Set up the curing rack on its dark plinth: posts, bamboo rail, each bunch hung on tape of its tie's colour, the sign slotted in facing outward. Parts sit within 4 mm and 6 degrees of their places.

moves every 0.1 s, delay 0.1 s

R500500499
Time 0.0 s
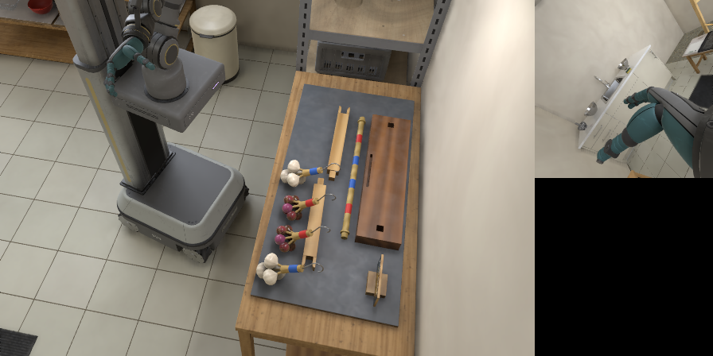C556 R426687442549501413415526453081t513490603i518589604m503590605e437697572

B504500503
B514499510
B529499519
R504501497 B543499528
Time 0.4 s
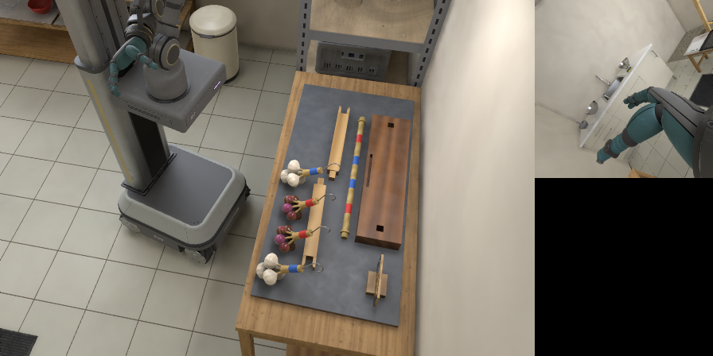C556 R429687441550501414416526452081t513490603i518589604m503590605e438697571

B555499536
B562498541
B566498544
B565499543
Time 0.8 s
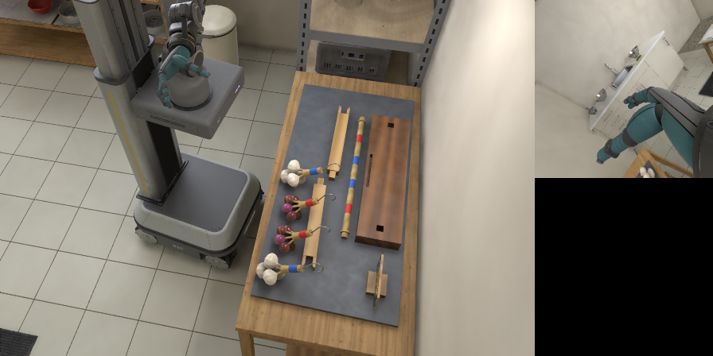C556 R456687435558501418421526445081t513490603i518589604m503590605e454697565

B561499541
B553499535
B542499528
B528499519
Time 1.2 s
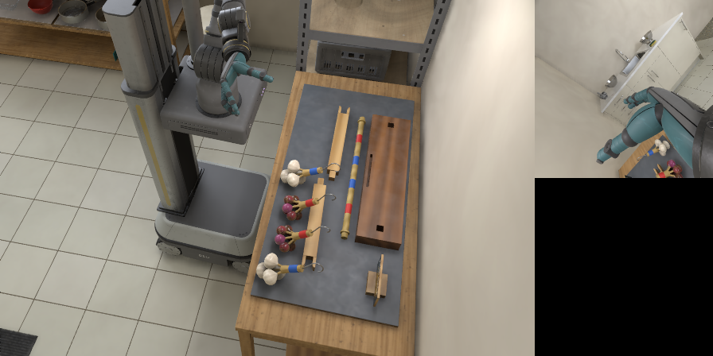C556 R494688430567502426428526435081t513490603i518589604m503590605e473697560

B513499510
hold
hold
hold
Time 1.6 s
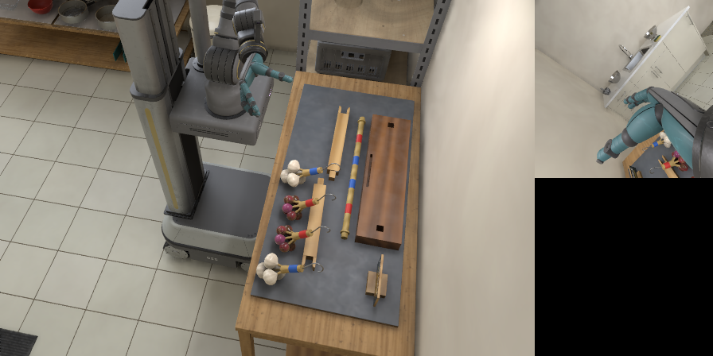C556 R501687430569501428430526433081t513490603i518589604m503590605e479697559

hold
hold
R501496499e500496500
R501489499e500489500
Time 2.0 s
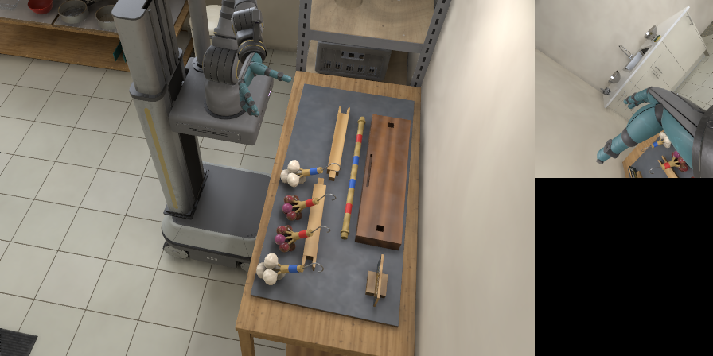C556 R501687430569501428430526433081t513490603i518589604m503590605e479697559

R501479499e500481500
R500472499e501476499
R500469499e501474499
R500471499e501474500
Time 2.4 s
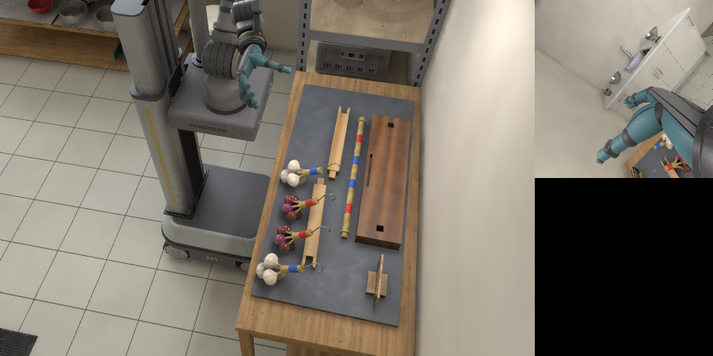C556 R501680430569501428430526434081t513490603i518589604m503590605e479692558

R501473499e500474500
R501475499e500474500
R501475499e500474500
R501476499e500474501
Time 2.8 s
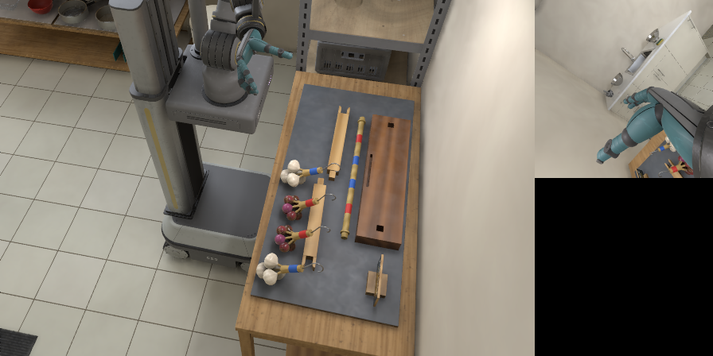C556 R500670430569501428430526433081t513490603i518589604m503590605e479683558

R501480499e499474501
Re498483501
hold
hold
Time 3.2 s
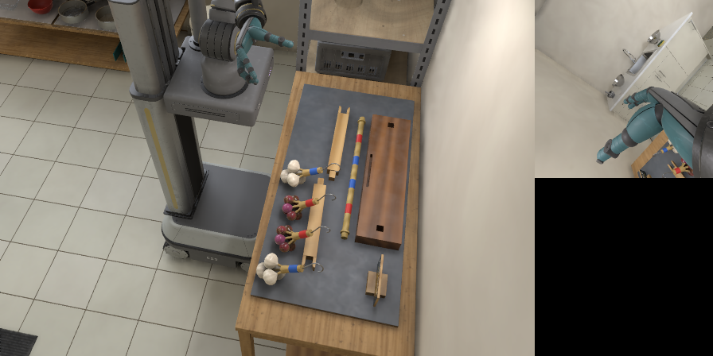C556 R501664430569501428430526433081t513490603i518589604m503590605e479674558

hold
hold
R501489499
R501477500
R501463499
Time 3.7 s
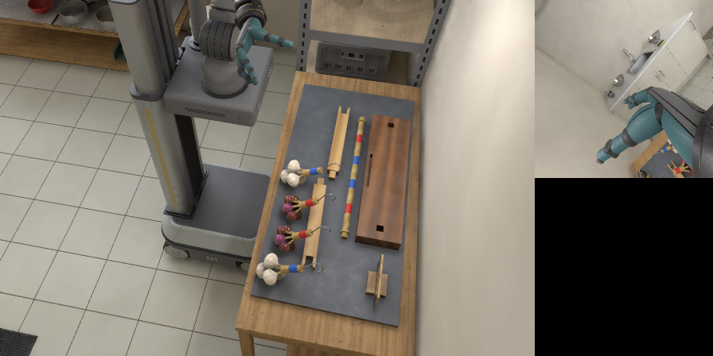C556 R501664430569501428430526433081t513490603i518589604m503590605e479674558

R500456499
R500456499
R500463499
R501477500
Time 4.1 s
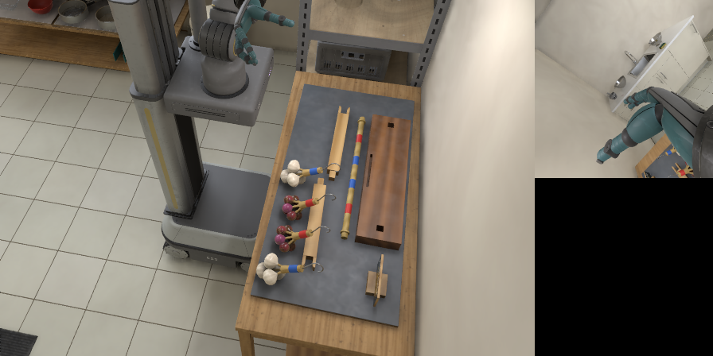C556 R500650430569502428430526434081t513490603i518589604m503590605e481673555

R501489499
hold
hold
hold
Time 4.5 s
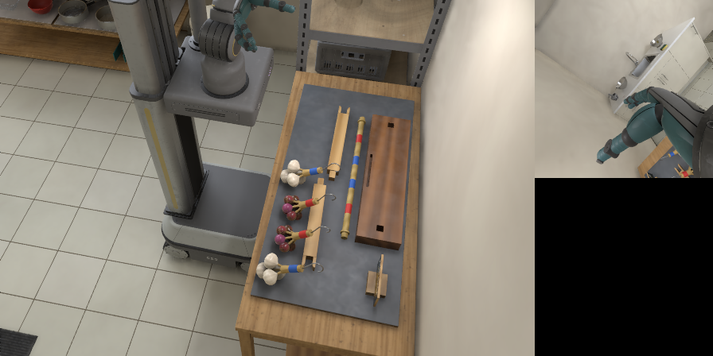C556 R500644430569501428430526433081t513490603i518589604m503590605e482672553

hold
hold
R502500498
hold
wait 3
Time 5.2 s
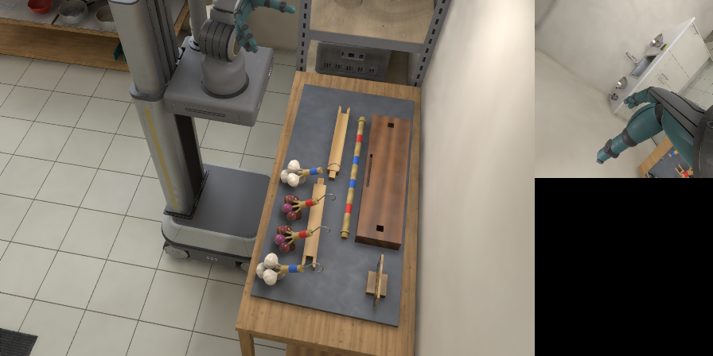C556 R501644430569501428430526433081t513490603i518589604m503590605e482672553

R500500499
R497498497499501501500
R492496493498502503500
R485493488495503506500e491493493
R479490483493503510500e485490489
R474488477492504513500e480488485
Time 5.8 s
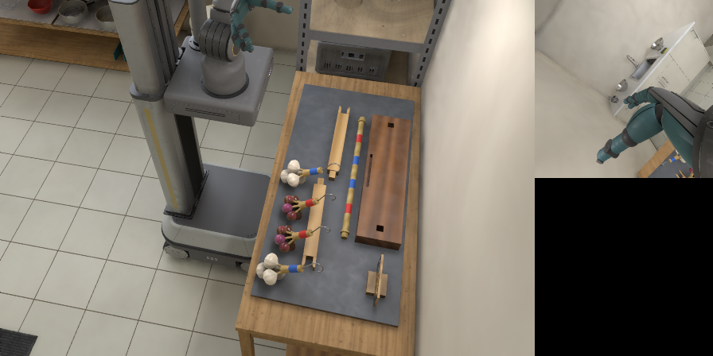C556 R498643428568502426428522434081t513490603i518589604m503590605e481671552

R470488471490505517500e480487479
R470489465488505521500e479487474
R472492460487503525500e479487469
R478496456486501530500e480488464
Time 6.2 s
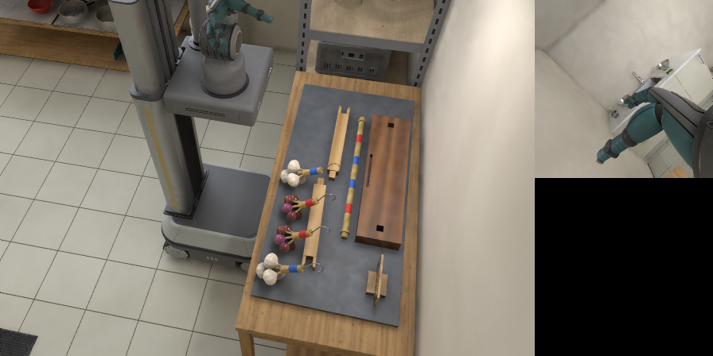C556 R488639419563506423423500437081t513490603i518589604m503590605e474666545

R487504452486499534500e482489459
R500513449486496539500e485492454
R515525447487491543500e489495450
R532540449489486547500
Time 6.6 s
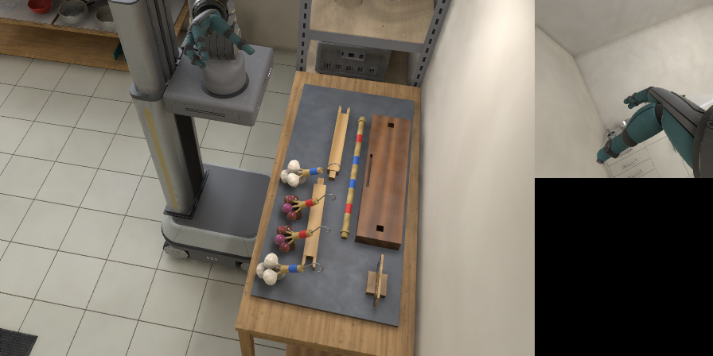C556 R482640403559517421431461440081t513490603i518589604m503590605e467662532

R546557453491480550500
R557574462493475553500
R565591473496469555500e512510447
R567607486499465555500e519514450
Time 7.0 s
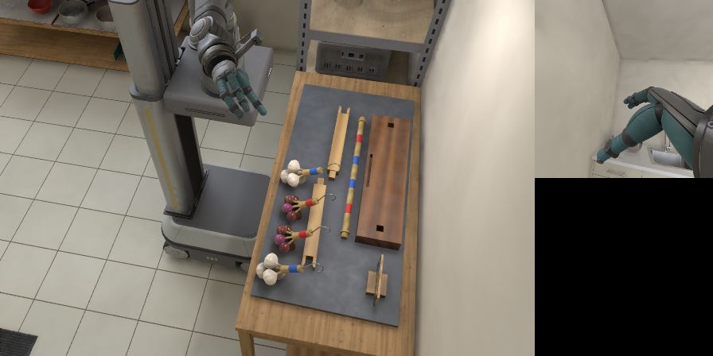C556 R493654389558538428470428437081t513490603i518589604m503590605e466663513

R565622500504461556500e527517453
R557634513509459554500e531522455
R549637524514460546500e535526458
R543630531519464535500e538531462
